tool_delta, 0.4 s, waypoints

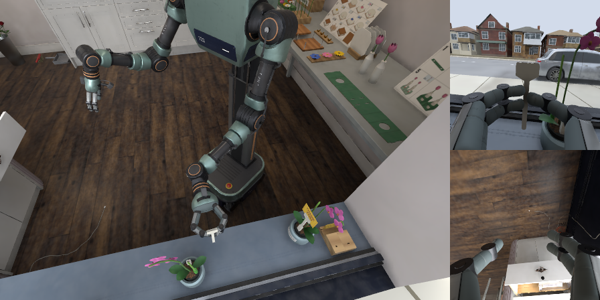R -620 648 813, -31 95 -4, 12 -1 -99, 72, tips 0 -45 146, 12 44 146, -12 44 147. L -40 671 203, 29 -2 -96, -96 -1 -29, 2, tips 0 11 130, 12 -8 131, -12 -8 131. Base. Camera 844, 0 78 63, 100 1 0

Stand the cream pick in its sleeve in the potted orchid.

R494498508500501500501t500499500i500500500m500500500 L500509497501500501498t500497498i500502498m500503499 B532475462
